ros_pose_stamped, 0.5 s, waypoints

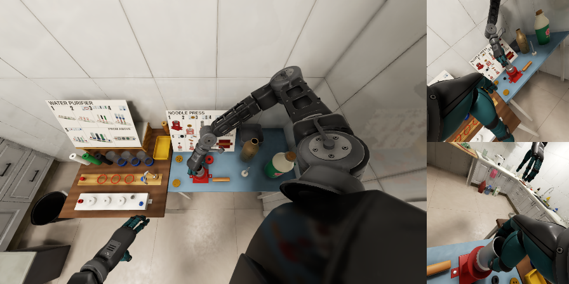R 367 -201 183, -1 0 -100, 19 98 -1, 42, tips 15 17 124, 24 73 126, 7 75 125, -10 43 56. L 385 147 312, 0 0 -100, -24 97 0, 96, tips 15 12 123, 21 -106 124, 4 -106 125, -13 -107 122. Base. Head -60 63. Camera 192 -54 918, 23 -39 -89, -87 -50 0
right_pose: {position: {x: 0.3674, y: -0.2011, z: 0.1834}, orientation: {x: -0.096, y: -0.995, z: 0.003, w: 0.004}}
right_gripper: {position: 0.0419}
right_thumb: {thumb_x: 0.0153, thumb_y: 0.0169, thumb_z: 0.1244}
right_index: {index_x: 0.0241, index_y: 0.0726, index_z: 0.1255}
right_middle: {middle_x: 0.0067, middle_y: 0.0750, middle_z: 0.1255}
right_ring: {ring_x: -0.0100, ring_y: 0.0426, ring_z: 0.0558}
left_pose: {position: {x: 0.3854, y: 0.1471, z: 0.3119}, orientation: {x: -0.120, y: 0.993, z: 0.001, w: 0.003}}
left_gripper: {position: 0.0960}
left_thumb: {thumb_x: 0.0150, thumb_y: 0.0120, thumb_z: 0.1231}
left_index: {index_x: 0.0211, index_y: -0.1057, index_z: 0.1242}
left_middle: {middle_x: 0.0040, middle_y: -0.1062, middle_z: 0.1253}
left_ring: {ring_x: -0.0126, ring_y: -0.1069, ring_z: 0.1215}
base: {forward: 0.0000, left: 0.0000, turn_left: 0.000}
head: {pan: -1.047, tilt: 1.101}

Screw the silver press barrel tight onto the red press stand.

right_pose: {position: {x: 0.3679, y: -0.2001, z: 0.1820}, orientation: {x: -0.376, y: -0.927, z: 0.000, w: 0.003}}
right_gripper: {position: 0.0270}
right_thumb: {thumb_x: 0.0166, thumb_y: 0.0379, thumb_z: 0.1203}
right_index: {index_x: 0.0227, index_y: 0.0623, index_z: 0.1235}
right_middle: {middle_x: 0.0057, middle_y: 0.0629, middle_z: 0.1223}
right_ring: {ring_x: -0.0100, ring_y: 0.0428, ring_z: 0.0556}
left_pose: {position: {x: 0.3852, y: 0.1467, z: 0.3118}, orientation: {x: -0.120, y: 0.993, z: 0.002, w: 0.003}}
base: {forward: -0.0001, left: 0.0001, turn_left: 0.000}
head: {pan: -1.045, tilt: 1.101}
